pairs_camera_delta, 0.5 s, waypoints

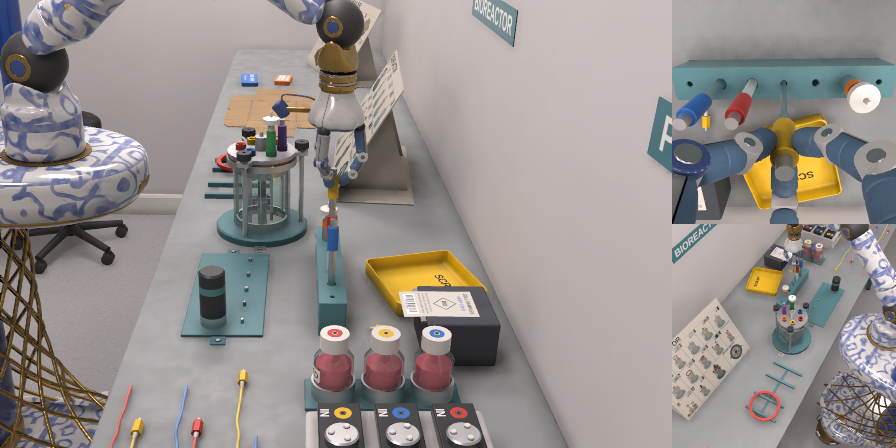R -3 -78 1276, -4 91 41, 47 -34 81, 12, tips 0 -14 146, 12 7 146, -12 7 146. Base. Camera 668, 3 -91 -41

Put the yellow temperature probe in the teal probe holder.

position x=-1 y=+40 z=+19 grip=-12 thumb thumb_x=+0 thumb_y=+14 thumb_z=-8 index index_x=-18 index_y=-11 index_z=-12 middle middle_x=+17 middle_y=-10 middle_z=-11
